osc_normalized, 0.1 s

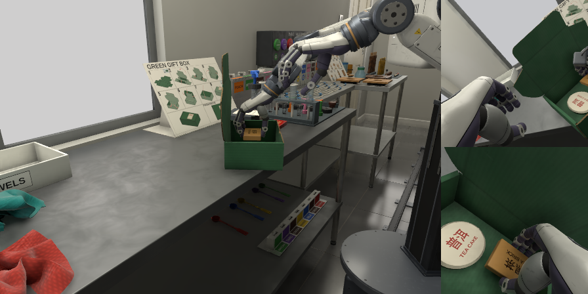R 629 101 55, 0 0 -100, 100 -8 0, 50, tips 16 12 124, 21 78 125, 4 77 125, -12 78 122, -27 73 109. L 552 360 243, 35 -13 -93, -87 31 -37, 28, tips 15 -25 124, 21 -67 126, 4 -68 125, -12 -68 121, -28 -70 109. Base. Camera 714 1078 348, 2 -94 -33, -100 -1 -2

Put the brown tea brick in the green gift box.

[-0.001, 0.001, -0.048, 0.000, 0.000, 0.000, 0.26, 0.000, 0.000, 0.000, 0.000, 0.000, 0.000, 0.000, 0.000, 0.000, 0.000, 0.000, 0.000, 0.000, 0.000, 0.000, 0.000, 0.000, 0.000, 0.000, 0.000, 0.000, 0.42, 0.000, 0.000, 0.000, 0.000, 0.000, 0.000, 0.000, 0.000, 0.000, 0.000, 0.000, 0.000, 0.000, 0.000, 0.000, 0.000, 0.000, 0.000]
